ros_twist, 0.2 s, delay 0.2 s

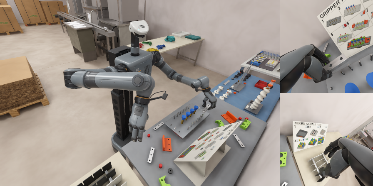R 454 -440 406, 0 1 -100, 34 -94 -1, 44, tips 17 16 124, 26 77 125, 6 77 125, -13 40 66. L 623 236 171, 2 -2 -100, -99 13 -3, 18, tips 17 -29 124, 25 -63 125, 6 -63 124, -14 -43 56. Base. Camera 662 -725 898, -48 63 -61, 78 62 2

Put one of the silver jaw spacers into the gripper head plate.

right_twist: {linear: {x: 0.000, y: 0.000, z: 0.000}, angular: {x: 0.00, y: 0.00, z: 0.00}}
right_gripper: {position: 0.044}
right_thumb: {thumb_x: 0.000, thumb_y: 0.000, thumb_z: 0.000}
right_index: {index_x: 0.000, index_y: 0.000, index_z: 0.000}
right_middle: {middle_x: 0.000, middle_y: 0.000, middle_z: 0.000}
right_ring: {ring_x: 0.000, ring_y: 0.000, ring_z: 0.000}
left_twist: {linear: {x: -0.010, y: -0.045, z: -0.060}, angular: {x: -0.02, y: -0.03, z: -0.04}}
left_gripper: {position: 0.003}
left_thumb: {thumb_x: 0.000, thumb_y: 0.000, thumb_z: 0.000}
left_index: {index_x: 0.000, index_y: 0.000, index_z: 0.000}
left_middle: {middle_x: 0.000, middle_y: 0.000, middle_z: 0.000}
left_ring: {ring_x: 0.000, ring_y: 0.000, ring_z: 0.000}
cmd_vel: {linear: {x: 0.000, y: 0.000}, angular: {z: 0.00}}
